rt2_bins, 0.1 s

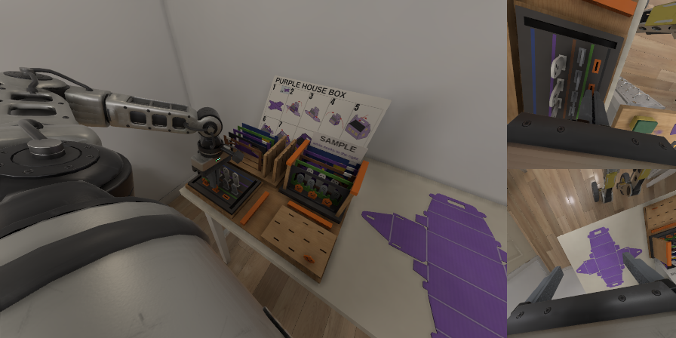R 342 -316 427, 0 0 -100, 0 100 0, 110. L 274 394 60, -13 -2 -99, -98 -12 13, 2. Base. Head 43 45. Camera 99 55 483, 52 48 -71, 68 -73 0

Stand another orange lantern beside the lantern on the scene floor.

0 128 128 128 128 128 128 0 129 128 128 128 128 128 255 128 128 128 128 128
